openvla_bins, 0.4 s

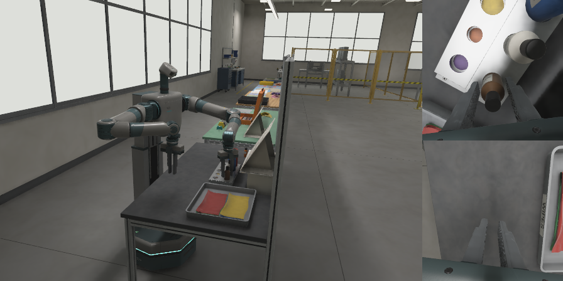R -223 178 1714, -4 96 29, 91 15 -38, 20. L 104 222 1942, -3 96 29, 90 -10 41, 50. Base. Camera 832, 3 -96 -29

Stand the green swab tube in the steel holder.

128 128 128 128 128 128 40 129 103 120 128 128 128 99 128 128 128
